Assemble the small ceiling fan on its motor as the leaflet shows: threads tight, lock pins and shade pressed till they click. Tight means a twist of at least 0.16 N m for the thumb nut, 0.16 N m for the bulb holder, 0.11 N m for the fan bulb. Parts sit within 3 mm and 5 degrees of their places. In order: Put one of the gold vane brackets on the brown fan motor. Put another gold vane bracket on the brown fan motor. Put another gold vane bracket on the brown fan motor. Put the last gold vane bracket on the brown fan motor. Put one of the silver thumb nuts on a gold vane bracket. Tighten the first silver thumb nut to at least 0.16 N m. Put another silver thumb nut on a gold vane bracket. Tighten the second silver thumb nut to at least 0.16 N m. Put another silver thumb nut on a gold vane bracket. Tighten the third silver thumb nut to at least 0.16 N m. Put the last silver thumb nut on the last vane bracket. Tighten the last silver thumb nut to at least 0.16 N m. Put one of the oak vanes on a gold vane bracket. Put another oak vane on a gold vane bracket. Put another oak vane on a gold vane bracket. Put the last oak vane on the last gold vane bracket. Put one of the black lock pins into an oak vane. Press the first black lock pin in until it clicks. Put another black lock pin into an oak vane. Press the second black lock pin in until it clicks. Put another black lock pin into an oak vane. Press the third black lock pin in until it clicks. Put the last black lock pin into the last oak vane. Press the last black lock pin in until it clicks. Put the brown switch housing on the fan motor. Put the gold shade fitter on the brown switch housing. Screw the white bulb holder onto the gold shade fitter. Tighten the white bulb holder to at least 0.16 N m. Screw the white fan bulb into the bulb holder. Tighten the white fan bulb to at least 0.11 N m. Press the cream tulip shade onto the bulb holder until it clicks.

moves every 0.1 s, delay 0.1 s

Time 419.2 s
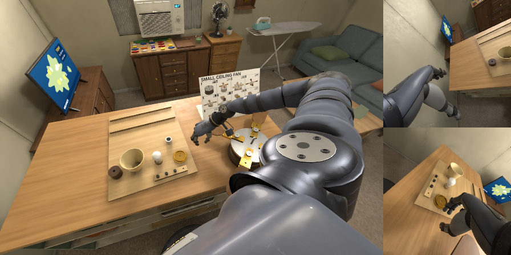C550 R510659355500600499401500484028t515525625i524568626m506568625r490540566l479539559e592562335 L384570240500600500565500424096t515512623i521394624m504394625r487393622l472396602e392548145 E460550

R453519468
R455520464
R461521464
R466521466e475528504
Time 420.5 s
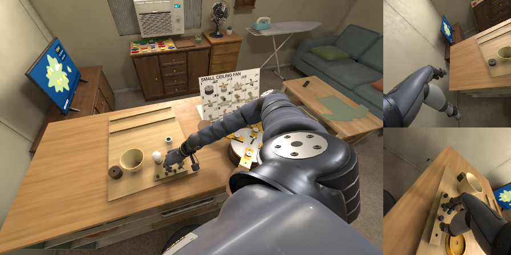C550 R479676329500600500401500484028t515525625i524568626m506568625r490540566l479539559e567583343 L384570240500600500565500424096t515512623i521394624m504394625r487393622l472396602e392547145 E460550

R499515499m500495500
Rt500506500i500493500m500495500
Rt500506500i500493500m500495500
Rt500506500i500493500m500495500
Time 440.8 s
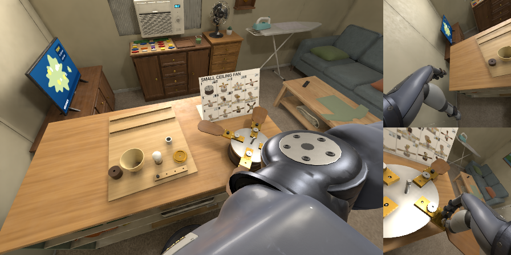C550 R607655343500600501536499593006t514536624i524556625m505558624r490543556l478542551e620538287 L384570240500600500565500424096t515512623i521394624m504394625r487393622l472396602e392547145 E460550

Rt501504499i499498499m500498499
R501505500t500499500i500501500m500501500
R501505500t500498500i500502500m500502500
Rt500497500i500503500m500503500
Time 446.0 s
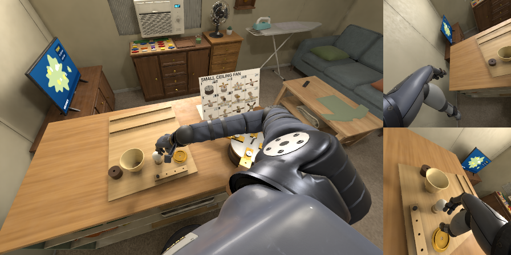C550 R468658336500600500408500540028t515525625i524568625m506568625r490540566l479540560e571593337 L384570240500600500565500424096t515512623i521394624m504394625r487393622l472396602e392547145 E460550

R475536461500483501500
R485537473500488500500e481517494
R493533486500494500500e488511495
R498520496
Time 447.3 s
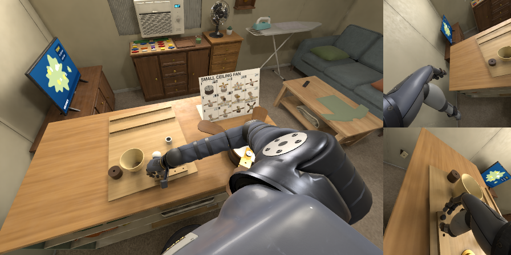C550 R458680321500600500402500519026t515526625i524567625m506567625r490540566l479540560e557607331 L384570240500600500565500424096t515512623i521394624m504394625r487393622l472396602e392547145 E460550

R500501500t500506500i500495500m500495500
Rt500506500i500495500m500495500
Rt500505500i500495500m500495500
Rt500506500i500495500m500499500
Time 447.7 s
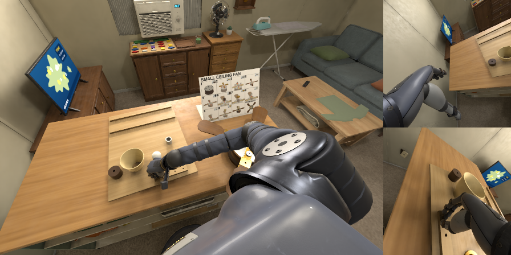C550 R458681321500600500402500519012t515534625i524561625m506561625r490540566l479540560e557607331 L384570240500600500565500424096t515512623i521394624m504394625r487393622l472396602e392547145 E460550

Rt500501499i500495500
Rt500506498i499498499m500497498
Rt501512496i499496498m500493497r500501498l500500498
Rt501515495i498495498m500492497r500500497
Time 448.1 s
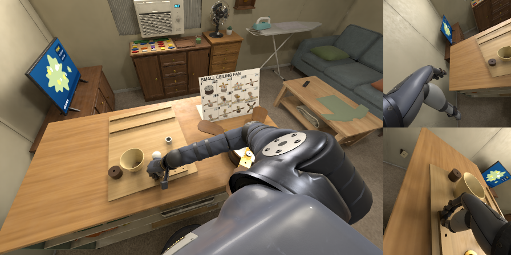C550 R458681321500600500402500519009t515535625i524558626m506560626r490540566l479540560e557607331 L384570240500600500565500424096t515512623i521394624m504394625r487393622l472396602e392548145 E460550

Ri499494498r500500497l501500497
Rr500500497
Rr500500497l501501498
Rt501512496m499492497r500500497l500500498
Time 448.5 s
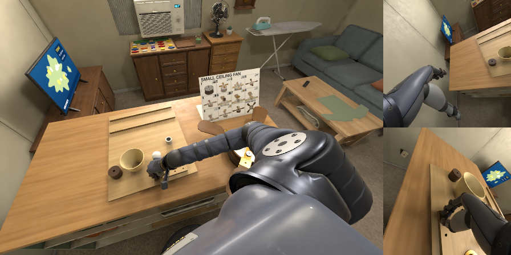C550 R458681321500600500402500519007t515537624i524558626m506560626r490540562l479540557e557607331 L384570240500600500565500424096t515512623i521394624m504394625r487393622l472396602e392547145 E460550

R500498500
R501486501500499500500t501513495i498493497r500500497l500500498
R505472505
R518468520500497500500t501514495r500501498l500501498
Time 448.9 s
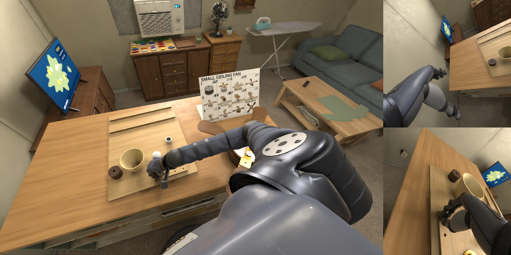C550 R458679321500600500402500519006t516537624i524558625m506559626r490540559l479540554e557606332 L384570240500600500565500424096t515512623i521394624m504394625r487393622l472396602e392547145 E460550

R533472533499494500500t501515495m500492496l500501498
R545478539499494500500t501517494i499492497m500491496r499501499
R551483537500494500500t501518493r499501499
R555486532500494500500i498492497l500501499
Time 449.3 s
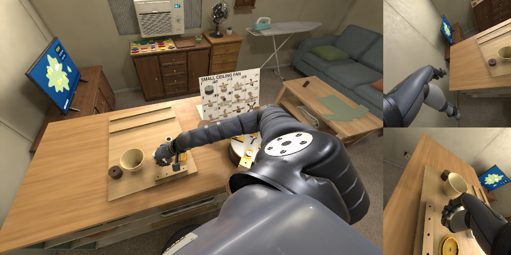C550 R471666333500600500401500512006t516537624i524558625m506559625r490541557l478541552e570591338 L384570240500600500565500424096t515512623i521394624m504394625r487393622l472396602e392547145 E460550

R558488526499495500500r500501499
R560489519499496500500m500490495r500502499
R561490513500496500500
R563491507500495500500
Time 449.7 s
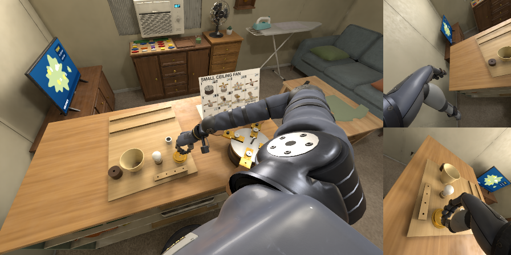C550 R496660345500600500400500505006t516537624i523558625m506559625r490542556l478542551e587571336 L384570240500600500565500424096t515512623i521394624m504394625r487393622l472396602e392547145 E460550

R564491502499495499500
R564491496499495499500
R563491490500495500500
R561491484500495500500
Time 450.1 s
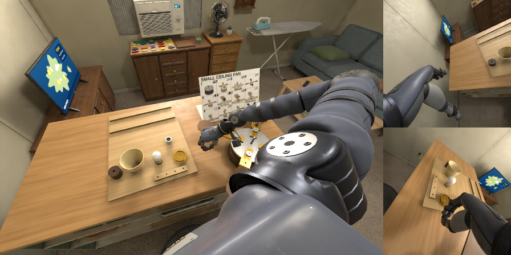C550 R523655346500600500400500498006t516537624i523558625m506559625r490543556l478542551e602555327 L384570240500600500565500424096t515512623i521394624m504394625r487393622l472396602e392547145 E460550

R559490480499494500500e522472466
R557491475499493500500
R554493471500494501500
R541498475500495500500t500517494
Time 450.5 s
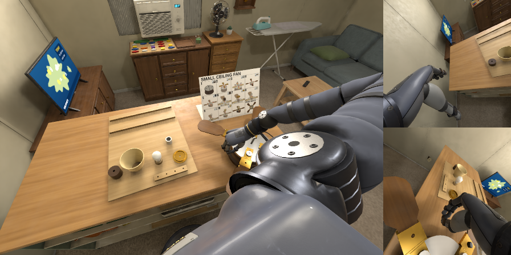C550 R550650338500600500400500490006t516537624i523558625m506559625r490543556l478542551e611542312 L384569240500600500565500424096t515512623i521394624m504394625r487393622l472396602e392548145 E460550

R526503482500496500500
R515505490499497500500e505501489
R508504495e504503492
R503503498500499499500e502501496
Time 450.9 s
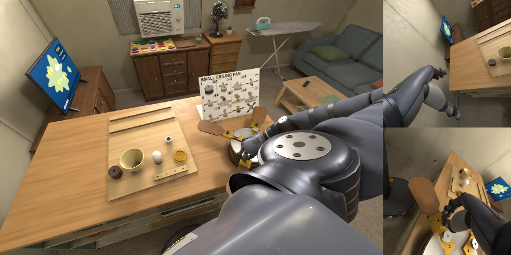C550 R563650330499600500401499485006t515537624i523558625m506559625r490543556l478542551e616539303 L384569240500600500565500424096t515512623i521394624m504394625r487393622l472396602e391548145 E460550

hold
hold
hold
hold
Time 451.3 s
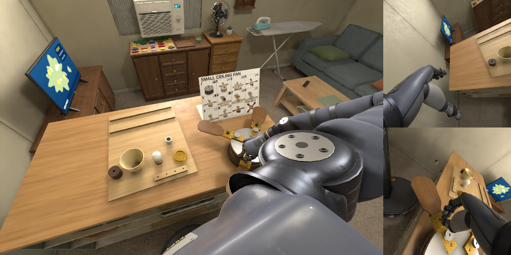C550 R564651329500600500401500484006t515537624i523558625m506559625r490543556l478542551e616539302 L384570240500600500565500424096t515512623i521394624m504394625r487393622l472396602e392548145 E460550

hold
R501504500
R502506500
R502506500
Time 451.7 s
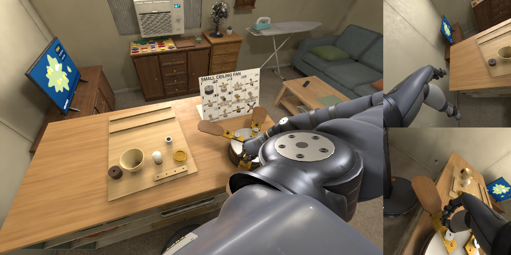C550 R564652329500600500401500484006t515537624i523558625m506559625r490543556l478542551e616539302 L384570240500600500565500424096t515512623i521394624m504394625r487393622l472396602e392548145 E460550

R501505500
R500506500
R500508500
R500506500
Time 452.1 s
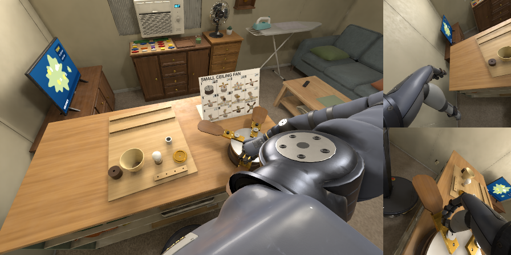C550 R564654329500600500401500484006t515537624i523558625m506559625r490543556l478542551e616541303 L384570240500600500565500424096t515512623i521394624m504394625r487393622l472396602e392548145 E460550

hold
hold
R501505500
R501508500t500513496i499494498m500492497
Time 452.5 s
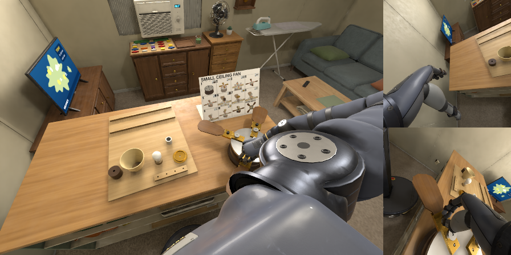C550 R564655329500600500401500484006t515537624i523558625m506559625r490543556l478542551e616542303 L384570240500600500565500424096t515512623i521394624m504394625r487393622l472396602e392548145 E460550

Rt500504499i500498500m500497499
R501505500t500499500i500501500m500501500
Rt500498500i500503500m500502500
Rt500497500i500504500m500504500
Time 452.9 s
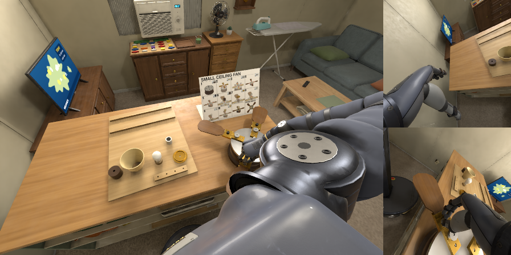C550 R564656329500600500401500484009t515535625i524558625m506560625r490543556l478542551e616542304 L384570240500600500565500424096t515512623i521394624m504394625r487393622l472396602e392547145 E460550

Rt500496500i500504500m500504500
Rt500493500i500507500m500507500r500498503l501498502
Rt500492500i500505500m500504500r500497504l500499503
Rt500493500i500503500m500501500r500498507l501498506
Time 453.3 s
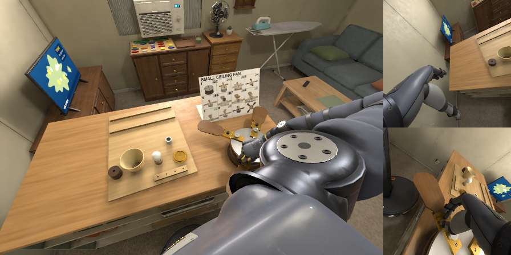C550 R564656329500600500401500484020t515530624i524565625m506567625r490542557l478541552e616543304 L384570240500600500565500424096t515512623i521394624m504394625r487393622l472396602e392548145 E460550

Rt500497500l500499503
R500499500t501500500r500499503l501498503
R498491500t500501500r500500502l501499503
R495484499r500500502
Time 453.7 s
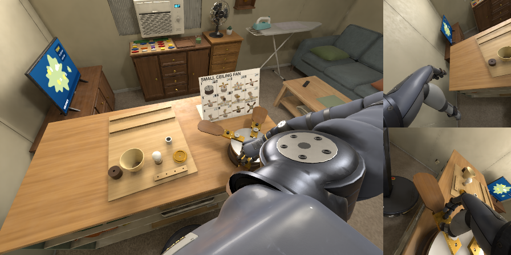C550 R564655329500600500401500484025t515526624i524566625m506566625r490540563l479539557e616542304 L384570240500600500565500424096t515512623i521394624m504394625r487393622l472396602e392548145 E460550

R489488498r500500502
R485497497
R489503499r500500501
R496506500
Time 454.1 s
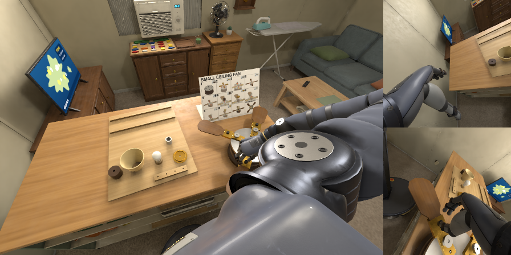C550 R560651328500600500401500484025t515527624i524566625m506566625r490540566l479539559e616540303 L384570240500600500565500424096t515512623i521394624m504394625r487393622l472396602e392548145 E460550

R500510501
R500512500
R500511499
Rt500503500
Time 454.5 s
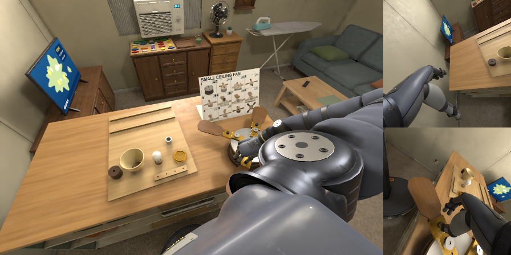C550 R559654328501600500401501484026t515526624i524566625m506566625r490540566l479539559e615541306 L384570240500600500565500424096t515512623i521394624m504394625r487393622l472396602e392548146 E460550

hold
hold
hold
R499493504499500502500t501503500
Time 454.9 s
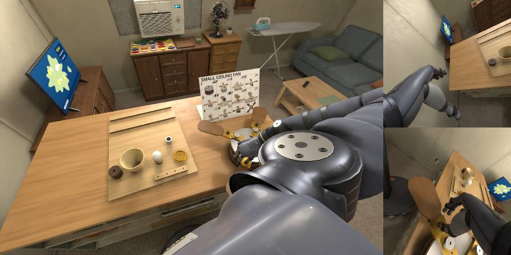C550 R559654328501600500401502484025t515526624i524566625m506566625r490540566l479539559e615541306 L384570240500600500565500424096t515512623i521394624m504394625r487393622l472396602e392547146 E460550

R494481509499501502500t501497500i500505500m500506500
R482481525500504501500t500486500i500514500m500514500
R469490540500507500500t500478500i500521500m500521500
R459497545500507500500t500481500i500518500m500518500
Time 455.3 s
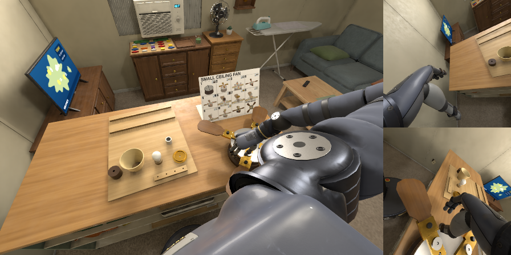C550 R554647336500600500401500488041t515519624i524576625m506576625r490540566l479539559e614539305 L384569240500600500565500424096t515512623i521394624m504394625r487393622l472396602e391548145 E460550

R454501543500506501500m500510500
R452502538500506501500
R450502532500506500500
R446502526501506500500
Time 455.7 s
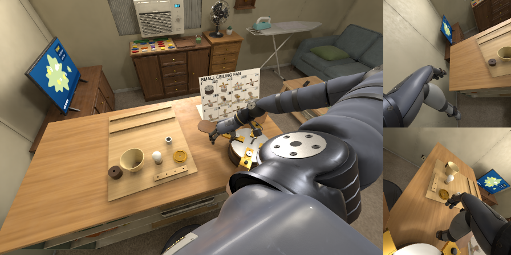C550 R534647353500600499400500497070t515504624i524590625m506589625r490540566l479539559e608547319 L384569240500600500565500424096t515512623i521394624m504394625r487393622l472396602e392547145 E460550

R443502522501506500500
R440502518501505500500
R440502514500505500500
R440503506500505500500
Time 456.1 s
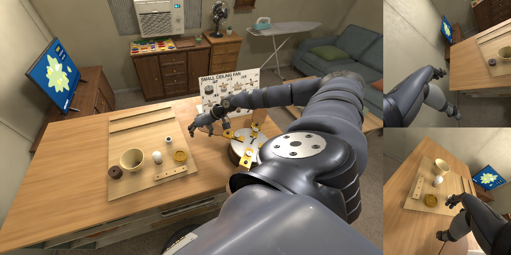C550 R509648362500600499400500505071t515504624i524590625m506589625r490540566l479539559e596560332 L384570240500600500565500424096t515512623i521394624m504394625r487393622l472396602e392548145 E460550

R440503499501505500500
R440502491501505500500
R441503485501505500500
R443503480501506500500e460520514
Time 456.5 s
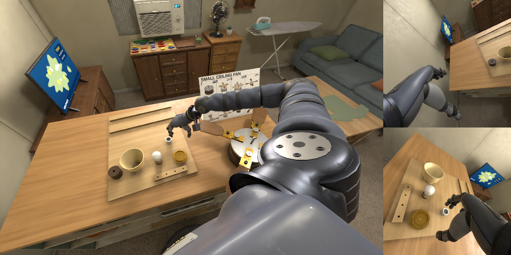C550 R482649360500600499401500512071t515504624i524590625m506589625r490540566l479539559e580571341 L384569240500600500565500424096t515512623i521394624m504394625r487393622l472396602e392548145 E460550

R444504476500506501500e458520511
R446504471500506501500e458522507
R449505467500507500500
R452505463501508500500
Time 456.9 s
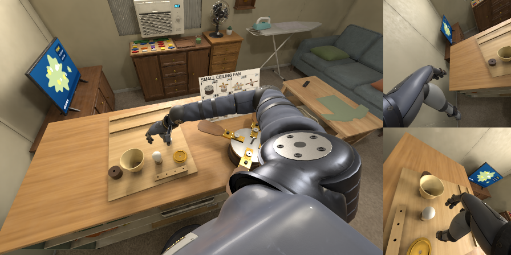C550 R458650349500600499402500520071t515504624i524590625m506589625r490540566l479539559e562580346 L384570240500600500565500424096t515512623i521394624m504394625r487393622l472396602e392547145 E460550

R454506460501509500500
R457507457500510501500
R459508458500511501500e454527486
R453509472501510500500e448520485
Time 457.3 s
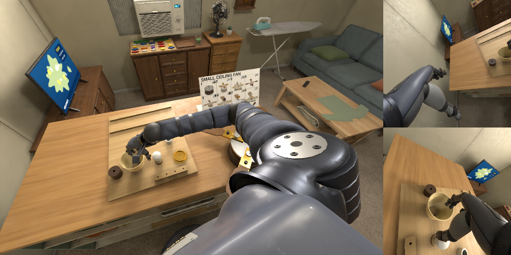C550 R439653331500600499406500534071t515504624i524590625m506589625r490540566l479539559e543593343 L384570240500600500565500424096t515512623i521394624m504394625r487393622l472396602e392547145 E460550

R445509488501509500500e442513483
R440510497500508500500e441508480
R441512499500507500500e443505476
R452521499500506500500e453505475
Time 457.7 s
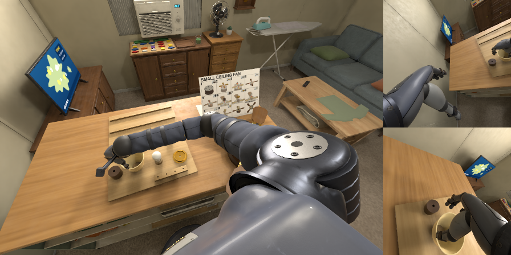C550 R415656326500600499411500546071t515504624i524590625m506589625r490540566l479539559e518599335 L384570240500600500565500424096t515512623i521394624m504394625r487393622l472396602e392547145 E460550

R465529500501505501500e465506475
R482534501
R496532501
R502522501
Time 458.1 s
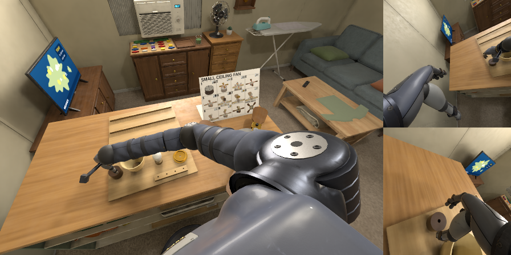C550 R402668325500600500414500551071t515504624i524590625m506589625r490540566l479539559e502602325 L384570240500600500565500424096t515512623i521394624m504394625r487393622l472396602e392548145 E460550

hold
R501502501
hold
hold
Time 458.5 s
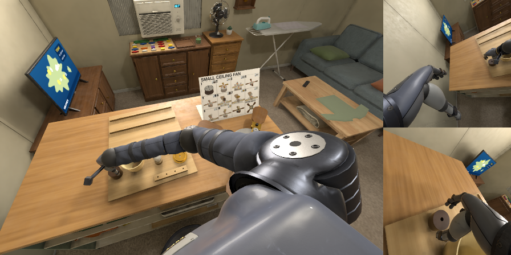C550 R402672325500600500414500551071t515504624i524590625m506589625r490540566l479539559e502604322 L384570240500600500565500424096t515512623i521394624m504394625r487393622l472396602e392547145 E460550

hold
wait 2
R500509500
R500517500
R500519499499500500500
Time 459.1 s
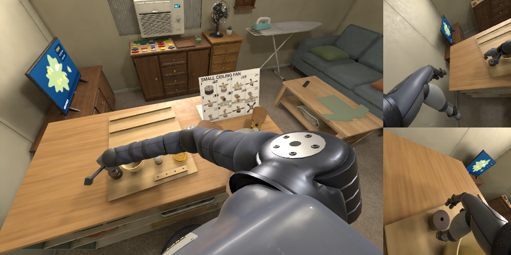C550 R402673325500600500414500551071t515504624i524590625m506589625r490540566l479539559e501604322 L384570240500600500565500424096t515512623i521394624m504394625r487393622l472396602e392547145 E460550

R500517500
R501511500
hold
hold
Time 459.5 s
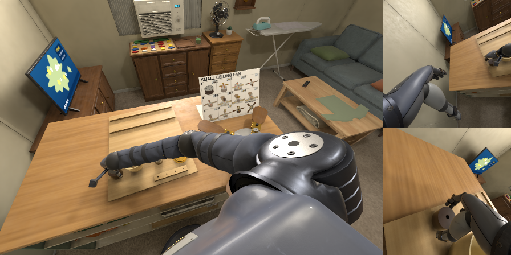C550 R403680325500600499414500551071t515504624i524590625m506589625r490540566l479539559e501606319 L384570240500600500565500424096t515512623i521394624m504394625r487393622l472396602e392547145 E460550

Rt500505500i500495500m500496500
Rt500506500i500494500m500495500
Rt500506500i500494500m500495500
Rt500505500i500494500m500495500
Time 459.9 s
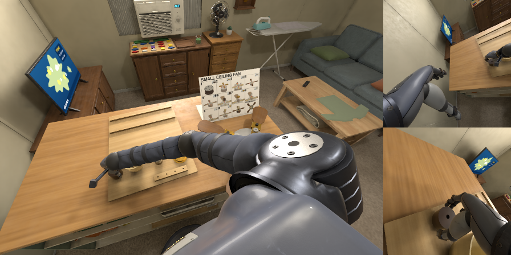C550 R403680325500600499414500551062t515508624i524585625m506586625r490540566l479539559e501607319 L384570240500600500565500424096t515512623i521394624m504394625r487393622l472396602e392547145 E460550

Rt500505500i500495500m500495500
Ri500495500m500495500
Rt500504500i500495500m500495500
Rt500499500i500499500m500495500
Rt500503500i500499500m500499499
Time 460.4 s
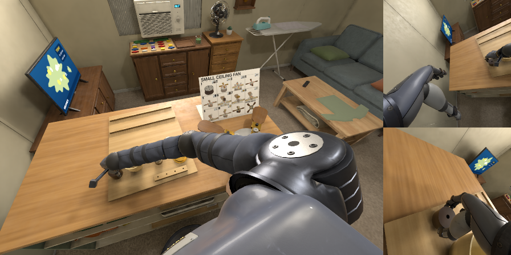C550 R403680325500600499414500551051t515513624i524578625m506579626r490540566l479539559e501607319 L384570240500600500565500424096t515512623i521394624m504394625r487393622l472396602e392547145 E460550

Rt500511499i499496500m500497499r500500498l500501499
R500501500t501518498i499493499m500494498r500500497l500500497
Rt501518497i499492499m500492498
Rt501518497i499490499m500490498r500500497l501500497
Rr500500497
Rl501501498
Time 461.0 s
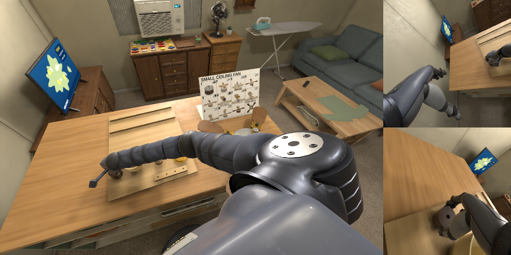C550 R403680325500600499414500551048t515515624i524578625m506579625r490540563l479539556e501607319 L384570240500600500565500424096t515512623i521394624m504394625r487393622l472396602e392547145 E460550

Rr500500497l500500498
hold
R500498500r500501497l500500498
R500483500
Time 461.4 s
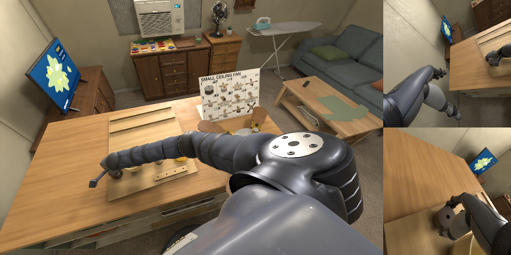C550 R403680325500600499414500551048t515515624i524578626m506578625r490540559l479539553e501606319 L384570240500600500565500424096t515512623i521394624m504394625r487393622l472396602e392547145 E460550

R500466501e505488517
R501450501r500501499l500501499e506482522
R505443501500501500500e508481523
R524452504500505500500e522487525
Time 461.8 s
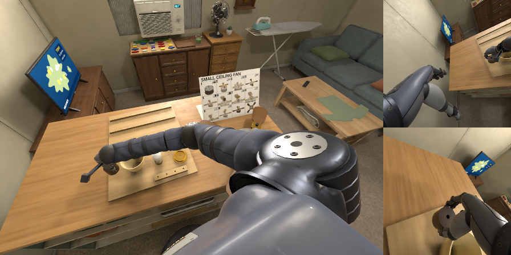C550 R403663325499600500414500551048t515515624i524577626m506578625r490541557l479540552e503602325 L384570240500600500565500424096t515512623i521394624m504394625r487393622l472396602e392547145 E460550

R546467508500510499500r499501499l500501499
R559478511500513499500
R562484512499514500500
R562488515499515500500
